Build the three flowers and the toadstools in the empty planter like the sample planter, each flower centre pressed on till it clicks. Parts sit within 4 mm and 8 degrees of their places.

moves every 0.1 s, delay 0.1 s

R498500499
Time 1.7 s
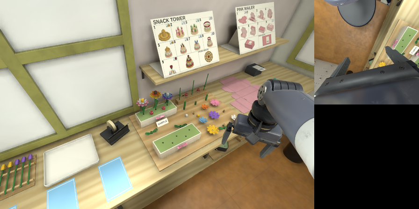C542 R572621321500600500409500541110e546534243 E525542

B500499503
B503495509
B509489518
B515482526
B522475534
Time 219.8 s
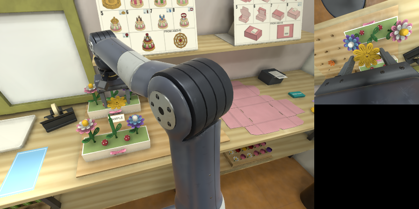C541 R460604362500600500404500471076e512539294 E486541

hold
hold
R496500494
R491501488
R486502483500499501500
R485503481
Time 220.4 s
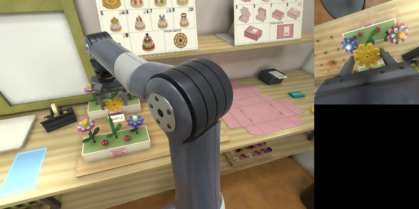C541 R458604358500600500404500471076e512539293 E486541

R488505485
R494508491
R498509496
R500508499
R501507500
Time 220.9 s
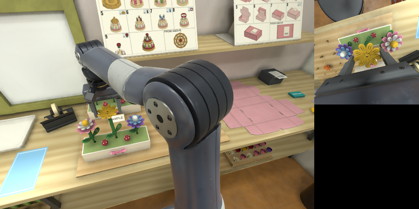C541 R453608353499600500405499470076e511539290 E486541

R501508500
R501510500
R501512500
R501512500
R501510499
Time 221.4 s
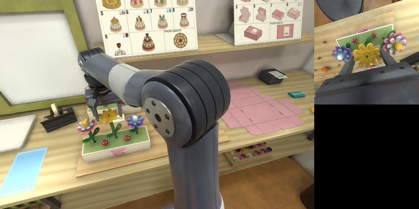C541 R453614353499600500405499470076e510539291 E486541

R501505499
hold
hold
R501499500500500500510
hold
hold
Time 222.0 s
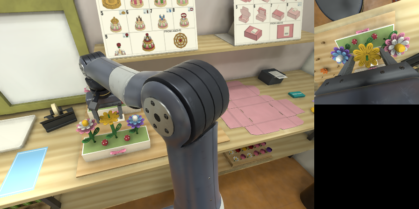C541 R453616353499600500405499470076e510539291 E486541

hold
hold
hold
R499492506
R498484513
R500479521
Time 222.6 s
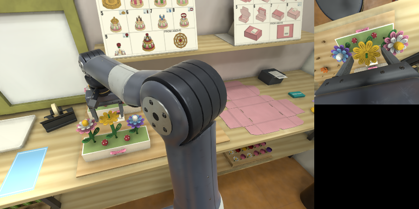C541 R452614355499600500405499470086e509539292 E486541

R505480525
R517492527501500500500
R530505526503500501485
R540515524503501501500
R545519524503501501500
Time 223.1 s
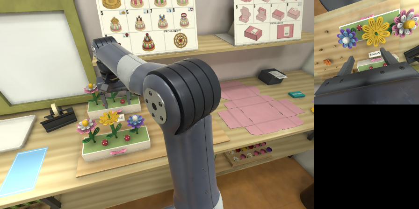C542 R459609367498600502405499470081e510541297 E486541

R546522524504500501500
R546521524504500501500
R546521524504500500500
R546522524503501500500
R545521524503501501500
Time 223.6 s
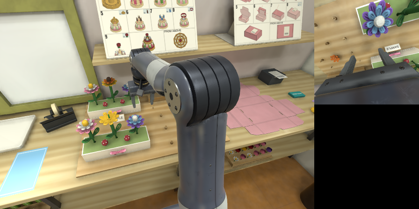C542 R486622382496600508404499471071e517541300 E486541

R546521524504501501500
R547522524504500500500
R546522524503500500500
R545521525503501500500
R545521524504501500500
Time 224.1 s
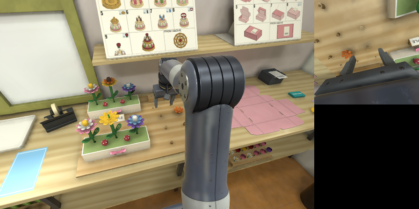C542 R510635395495599514404499472071e524543308 E486541

R541519521504500501500
R536516518
R526511513502501500500
R517507509
R511504505
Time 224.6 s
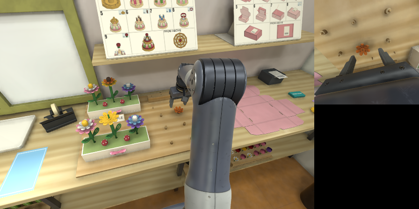C542 R528643405494598518404499472071e531548318 E486541

R507503503501500500500
R504501501
R502500500
hold
hold
hold
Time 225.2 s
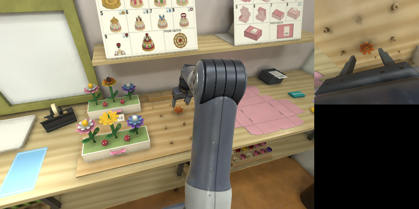C542 R531645407494598519404499473071e533550319 E486541

hold
hold
R499499499
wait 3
R500506500500500500497
R500513502
R499518503500501500500
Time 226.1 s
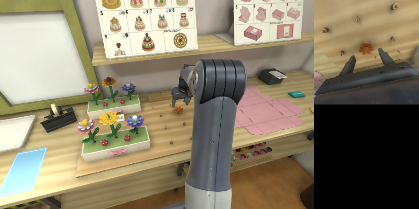C542 R531645407494598519404499473070e532550320 E486541

R499520503
R499518503
R500514502
R500508501
hold
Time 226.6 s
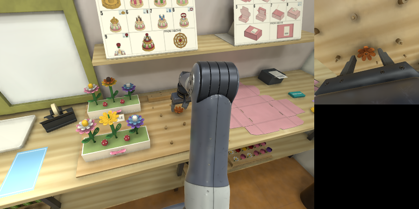C542 R530655409494598519404499474068e532554325 E486541

hold
R500499499500500499482
hold
R500499499500500500500
hold
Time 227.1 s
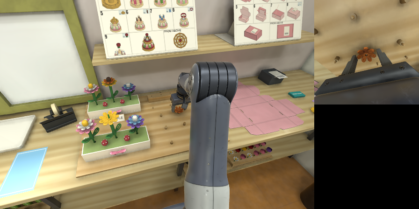C542 R530656409495598519404500473056e532554325 E486541

hold
hold
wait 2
R500489499
R499480499
R495477496
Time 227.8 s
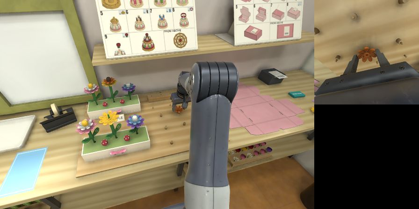C542 R530653409495598519404500474054e532553325 E486541

R489479491
R478478484
R468477477500501500500
R462475473
R461474472500501500500
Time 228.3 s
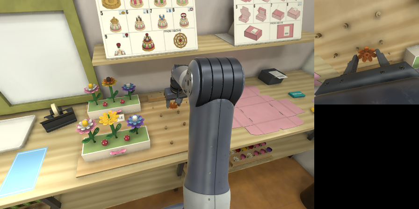C542 R519641401495598520403500475054e528547315 E486541

R461474472
R460474471499501501500
R460475472499501501500
R460475472500501501500
R460474472
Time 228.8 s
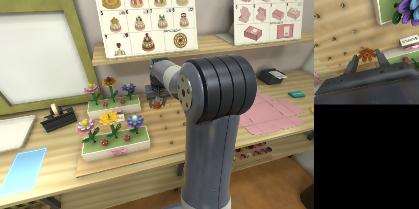C542 R500629388495598519403500476054e523540300 E486541

R461474472500501500500
R461474472
R460473472500501501500
R461474473500501501500
R462475473499501501500
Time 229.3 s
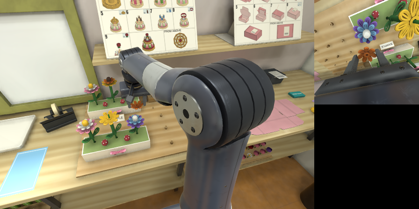C541 R476613371496598520402500478054e520537288 E486541

R466478475499501500500
R471481479
R478485485
R486490490
R492494494500501501500
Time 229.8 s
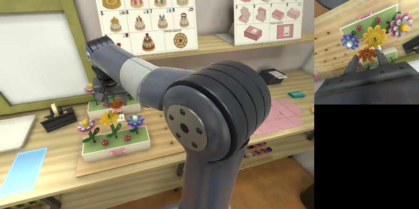C541 R460603360496598520402500479054e518536284 E486541

R495496496
hold
R500499499
hold
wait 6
R495501493
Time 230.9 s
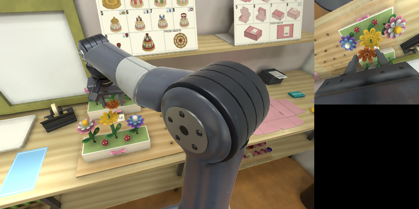C541 R457601358496598520402500480054e517536284 E486541

R490503487
R490506486499499500500
R493509490
R496510495
R499509498
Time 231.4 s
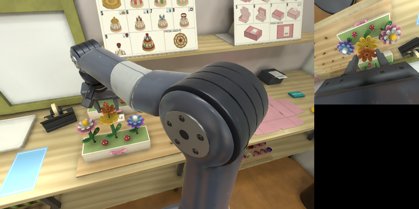C541 R453604353496598519402500479054e516536283 E486541

R501509500
R501509500
R501510499
R501510499
R501506500
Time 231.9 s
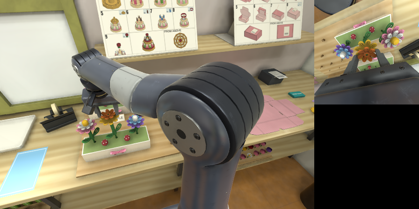C541 R453610353496598519402499479054e516536283 E486541

R501502500
hold
hold
hold
R501499500500500500510
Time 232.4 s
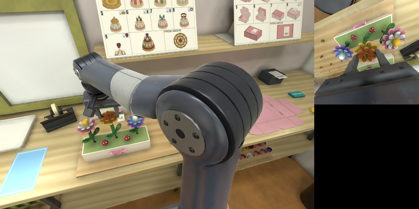C541 R453611353495598519402499479054e515536283 E486541

hold
hold
hold
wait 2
R500495507
R499490517
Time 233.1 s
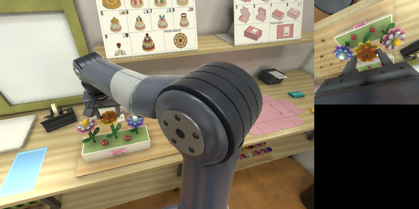C541 R453611353496598519402500479064e515536283 E486541

R503491526501501500500
R510495532502501499469
R520505534504501497500
R529514535506502495500
R534520535507502494500
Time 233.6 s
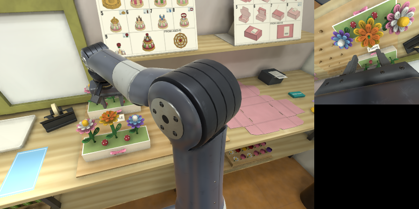C541 R455608365497598521402501480057e513538290 E486541

R536522536507501494500
R536523536507502495500
R536523537507502495500
R536522537507502494500
R536522536507502494500
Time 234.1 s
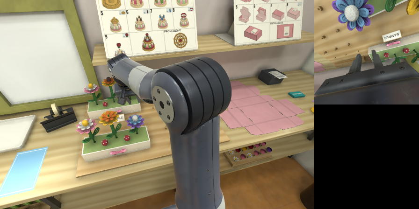C541 R475621387508594533402514485033e513541298 E486541

R536522536507502494500
R536522536506501494500
R536522537506501494500
R536522536507502494500
R536522536507502494500
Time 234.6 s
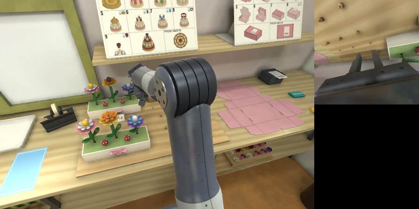C542 R492633405518589542404525489033e513546310 E486541

R534520535506502494500
R529517534506502495500
R521514531505501496500
R510509529
R500505528502500499500
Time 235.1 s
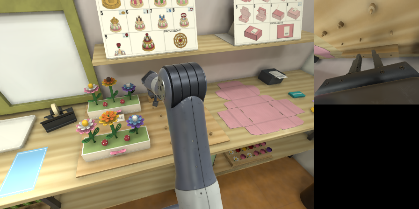C542 R510645426529581551407536496033e514555324 E486541

R495502527
R494501527
R494501527
R494502526500500500500
R494503524497500500500
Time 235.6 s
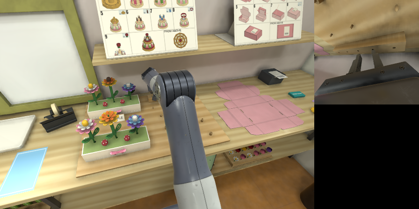C542 R508647441530580552407537496033e512566335 E486541

R495504521494500499500
R496505514494500498500
R498504507495500498500
R499501504497500499500
R500501502498500500500
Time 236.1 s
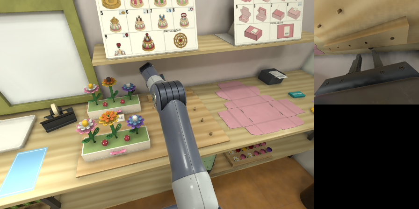C542 R506650450532583545408539493033e510580345 E486541

R500500501
R500499500499500500500
hold
hold
hold
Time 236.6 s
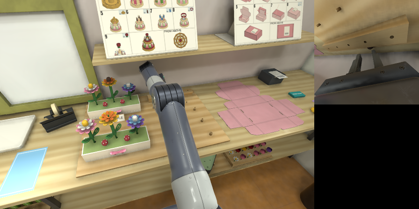C542 R505650451532585542408539492033e509583346 E486541

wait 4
R498504499497500499497
R496510500494500498500
R496514501494500498500
R498514501495500499500
R501513502
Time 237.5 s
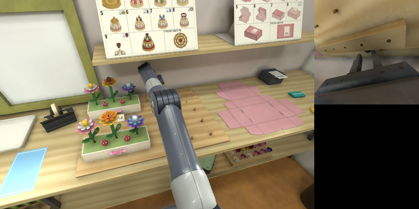C542 R504655452535587536409541489030e508591349 E486541

R504512503499500500500
R503507502
hold
hold
R501499500500500500486
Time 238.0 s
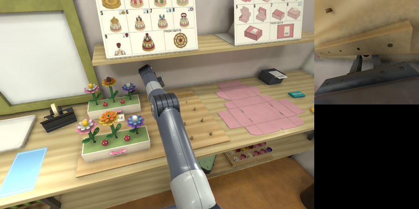C542 R504659453535587534409541488030e507597352 E486541

hold
R501499499
hold
hold
R500499499500500500494
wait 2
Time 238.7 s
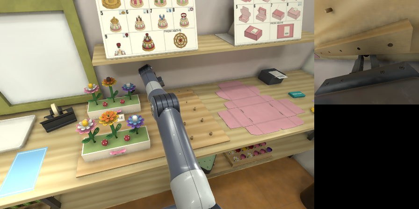C542 R504659453535587534409541488021e507597352 E486541

hold
R501491498
R502484497501500500500
R502481497504500501500
R501483498506500502500
R501484498509500502500
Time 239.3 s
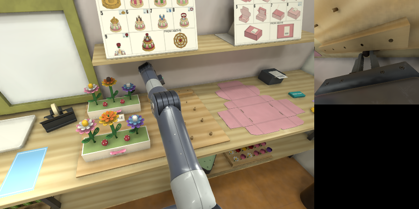C542 R505654452534587536409541489021e508592350 E486541

R501487496510500503500
R503492488507500502500
R505496480
R507498475
R507499474
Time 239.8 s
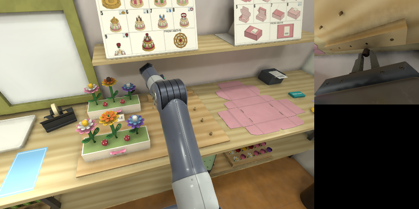C542 R506649448532582547408539494021e510575342 E486541

R508499472
R508497471
R508495468
R509494467
R507497477498500500500
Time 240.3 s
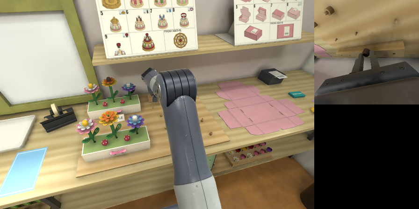C542 R510647432531582547408538494021e513562331 E486541

R505502488496500499500
R505507497493500498500
R505509500492500498500
R504511502493500499500
R503511501494500499500
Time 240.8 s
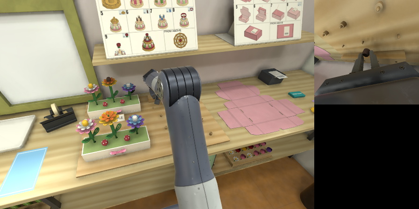C542 R513649426533586540409540490021e514560330 E486541

R502512501
R501514500
R500514500
R500513499
hold
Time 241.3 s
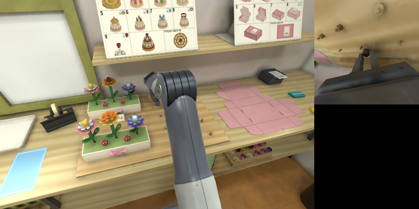C542 R513657427534587535409540488021e513565334 E486541

R501501499
hold
hold
R500499499500500500513
hold
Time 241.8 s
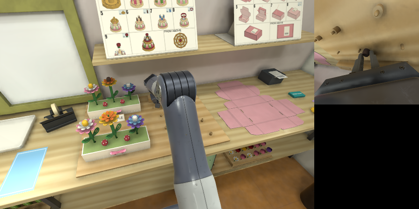C542 R514659427534587535409540488021e513565335 E486541

hold
hold
hold
hold
R499492498
R497483496
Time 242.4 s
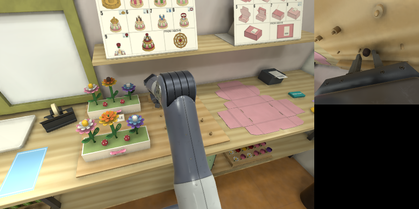C542 R513659427534587535409540488034e513565335 E486541

R494476493
R493477490
R495483493500498502500
R499492497500495505500
R503498499499492508500
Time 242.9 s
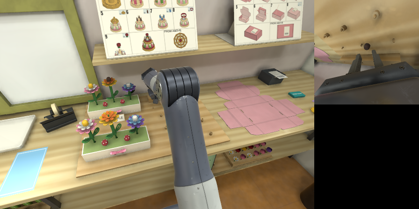C542 R511649424532588536409538486034e513560330 E486541

R504501500498490510500
R505502501498489512500
R506503500498488513504
R507503500498488512500
R506503500497488512500
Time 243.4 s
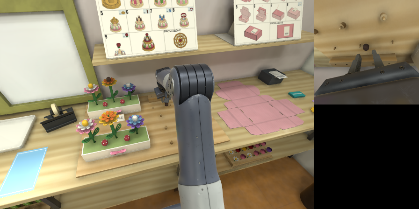C542 R513650424506593536407518467038e521557328 E486541

R505502500497490510500
R504501500498492508500
R502500499499494506500
R502500499499496504500
R502500499499497503500
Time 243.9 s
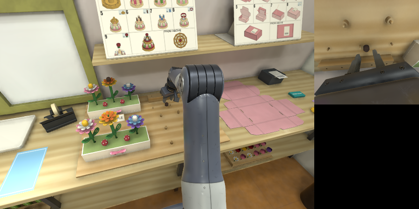C542 R515651424486594532412503453038e527558330 E486541

R502500499499498502500
R501500499
hold
hold
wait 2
R498508502500500500497
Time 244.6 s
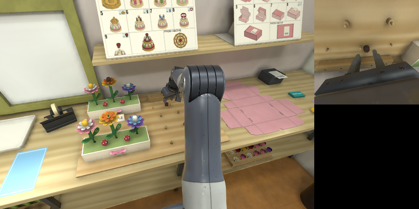C542 R515651424483594530413500450038e528558330 E486541

R497516504
R496519505500499501500
R497517505
R498510503500500500500
hold
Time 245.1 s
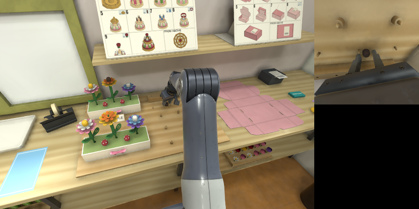C542 R514659427482594530414499450035e528563335 E486541

hold
R501499499500500500465
hold
hold
hold
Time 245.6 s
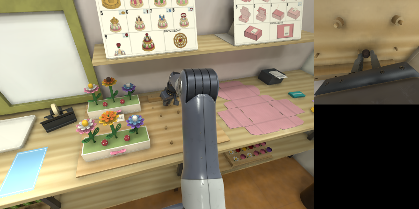C542 R513660427482594529413500450022e528563335 E486541

hold
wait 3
R501492497
R502486493
R504485482
R503486472
